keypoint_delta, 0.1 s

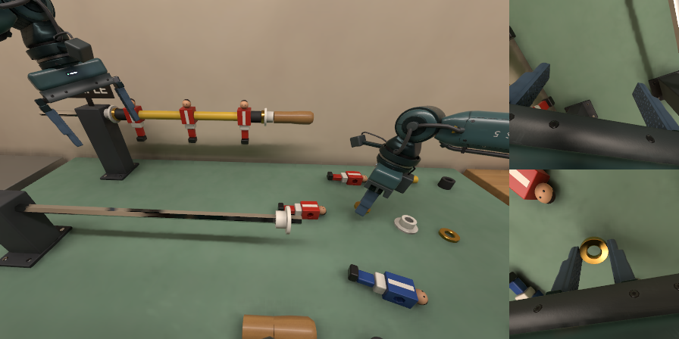R 262 330 345, -17 98 2, 63 9 77, 34. L -319 155 404, 22 98 4, -63 17 -76, 110. Base. Head 4 33. Camera 374, 0 55 84, 100 0 0

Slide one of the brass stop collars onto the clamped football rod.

R504499489472488509454494492 L500500500 E500499
